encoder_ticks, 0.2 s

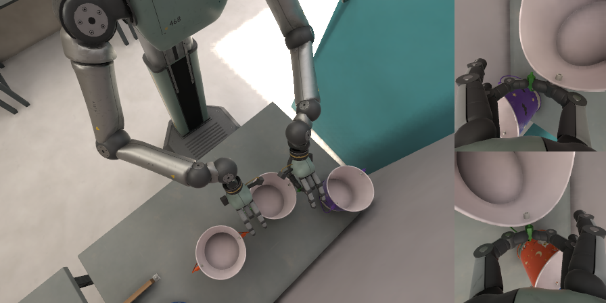R joints 20 27 -34 97 -39 -65 87, 608 -166 125, 54 1 -84, 83 -17 53, 4, tips 0 -12 129, 23 78 145, 0 10 131, -23 78 145. L joints 33 19 -49 84 -28 -51 77, 669 30 141, 60 -24 -77, -79 -2 -61, 4, tips 0 12 129, 23 -78 145, 0 -10 131, -23 -78 145. Torso joints 859. Base. Camera 648 -282 1029, -27 21 -94, 62 78 -1
2281,2361,1658,3150,1607,1308,3032,4,0,-12,129,23,78,145,0,10,131,-23,78,145,2426,2267,1496,2998,1726,1466,2924,4,0,12,129,23,-78,145,0,-10,131,-23,-78,145,859,0,0,2048

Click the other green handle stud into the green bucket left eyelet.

2282,2358,1654,3149,1610,1305,3031,0,0,10,112,23,78,145,0,-24,96,-23,77,145,2426,2267,1496,2998,1726,1466,2924,0,0,-10,111,23,-78,146,0,23,99,-23,-78,145,859,0,0,2048
